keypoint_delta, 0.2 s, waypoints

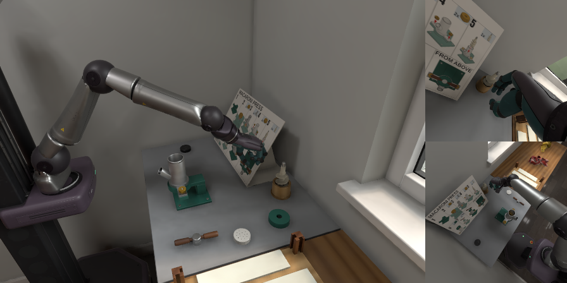R 108 531 762, 11 99 2, 98 -11 19, 16, tips 16 34 122, 23 65 124, 6 66 123, -10 40 65, -21 40 58. Base. Camera 700, -3 50 87, 100 5 0

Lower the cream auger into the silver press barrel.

R562492511491502500529493502t498488503i500507501m500507502r500501501l500500501 B500500500
